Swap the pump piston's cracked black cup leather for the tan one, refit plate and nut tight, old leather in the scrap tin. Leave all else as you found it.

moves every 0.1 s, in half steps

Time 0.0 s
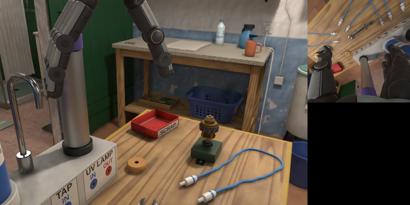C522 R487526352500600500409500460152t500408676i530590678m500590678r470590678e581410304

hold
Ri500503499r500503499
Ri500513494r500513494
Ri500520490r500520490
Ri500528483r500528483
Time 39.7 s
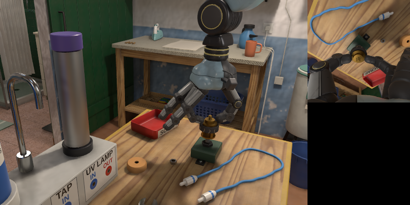C522 R542578415500600500401500483033t500470659i530624657m500526661r470625656e605435354

Rt500500498m500496498r500499501
Rt500500497i500497502m500492496r500497503
Rt500503497i500493506m500490495r500494505
Ri500490508r500493506
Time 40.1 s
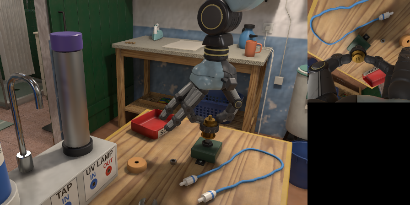C522 R542578415500600500401500483033t500469658i530619662m500525660r470622659e605435354

Rt500506498i500492506r500492506
Ri500494504r500492506
R500498500r500492506
R500490500r500492505
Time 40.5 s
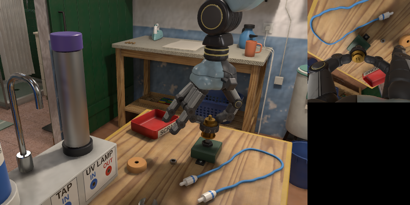C522 R542578415500600500401500483033t500469658i530607671m500525660r470614665e605435354

R500482500500502500500i500503498r500492505
R500470500r500492505
R500462500i500504498r500492505
R500462500r500492504
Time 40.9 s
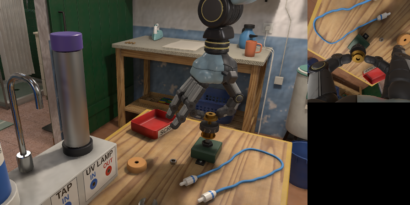C522 R542574415500600500401500484033t500469658i530605672m500525660r470604671e606433351

R500470500r500493504
R500484500i500500499r500494503
Ri500498501
Ri500496502
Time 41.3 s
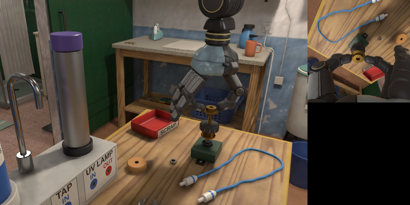C522 R542569415500600500401500484033t500469658i530606671m500525660r470595676e607431349

Ri500494503
hold
Ri500505497r500506497
Ri500506497
Rr500506497
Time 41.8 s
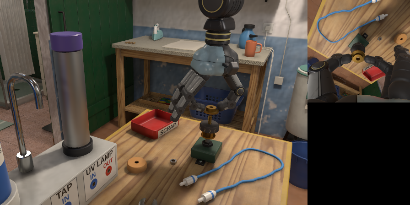C522 R542569415500600500401500484033t500469658i530607670m500525660r470600674e607431349

Ri500505497r500506497
Ri500505496r500506497
Ri500505496r500506497
Ri500505496r500505497
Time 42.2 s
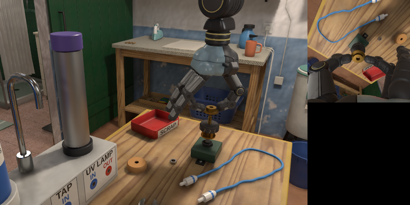C522 R542569415500600500401500484033t500469658i530612667m500525660r470607671e607431349

Ri500505496r500505497
hold
hold
R488490503i500509493r500513490
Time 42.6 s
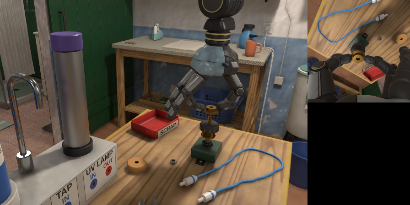C522 R542569415500600500401500484033t500469658i530616663m500525660r470611668e607431349

R473482508
R441484516i500508494r500511491
R414498522i500504496r500507494
R402522526
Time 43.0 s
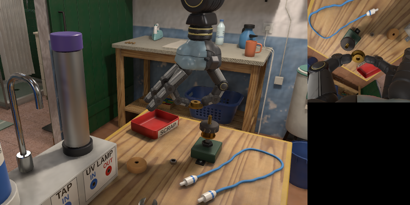C522 R529567419500600500401500484033t500469658i530625656m500525660r470625657e601434352

R407546525
R427572519e447564553
R444588513
R466594507
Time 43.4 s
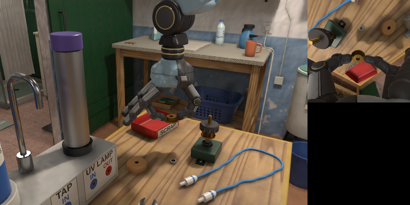C522 R515582422501600499401500484033t500469658i530626655m500525660r470626656e590446362

R481586505
R490576502
R499566502
R501554498
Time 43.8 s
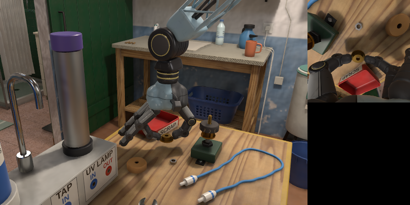C522 R513597423500600500401500484033t500469658i530626655m500525660r470626656e584455368

R501542498
R501530498
R500520500
hold
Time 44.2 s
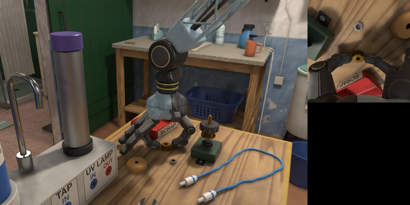C522 R513603423500600500401500484033t500469658i530626655m500525660r470626656e583459370

R500502500
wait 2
Rt500503499m500496498
R500502500500498500500t500500499m500499500
Rt500499500m500501500
R500500500
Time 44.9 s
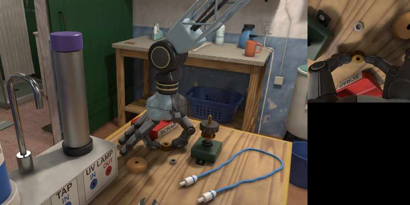C522 R513603423500600500401500483034t500469658i530626655m500525660r470626656e582459370

R502490501t500498500m500502500
R502476501t500497500i500500501m500505500
R500456500t500494500i500499501m500508500r500499501
R500438500t500492505m500510504
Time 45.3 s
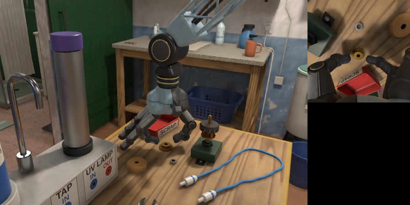C522 R513597423500600500401500483043t500465658i530625656m500532660r470626656e584456369

R504418500t500494506i500499501m500509507e525460476
R512404497t500496506e532452470
R522394494t500498503
R534394493
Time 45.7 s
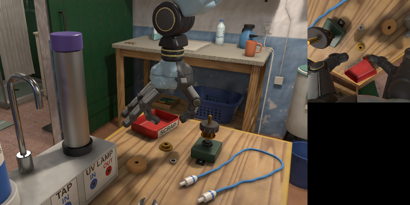C522 R516581422500600501401500483056t500459665i530625656m500539667r470625657e590446362

R551404487498502499500
R568420483
R584448477
R593472476
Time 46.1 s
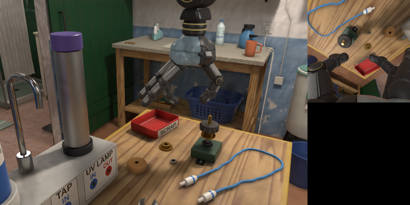C522 R531564418500600500401500484057t500459665i530625656m500539667r470625657e599434352

R586498478
R568514483
R539524490
R514524497
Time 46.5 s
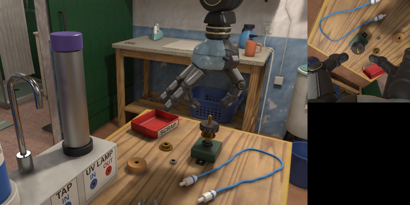C522 R542566415500600500401500484057t500459665i530625656m500539667r470625657e607430347

R503516499
hold
R500500500
hold
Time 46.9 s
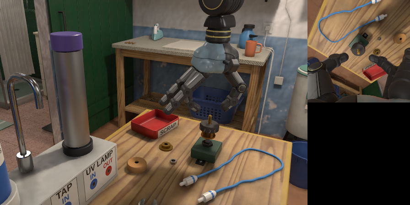C522 R542568415500600500401500484057t500459665i530625656m500539667r470625657e607431348

hold
R502514501
R503530499
R501548498e501522524
